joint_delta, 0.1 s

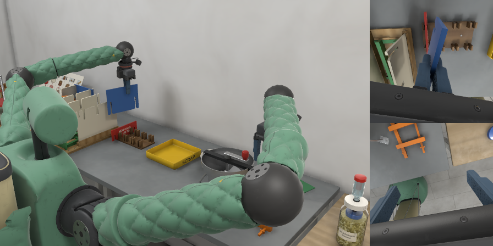R joints -7 119 22 116 -58 89 -147, 579 -460 1118, 0 0 -100, 0 -100 0, 110. L joints 124 59 -113 83 -74 97 10, 815 531 1074, 0 0 -100, -22 -97 0, 6. Torso joints 497. Base. Camera -448 -1043 1736, 67 63 -39, 68 -73 -1

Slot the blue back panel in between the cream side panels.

L512497519470500537389494 B500500500
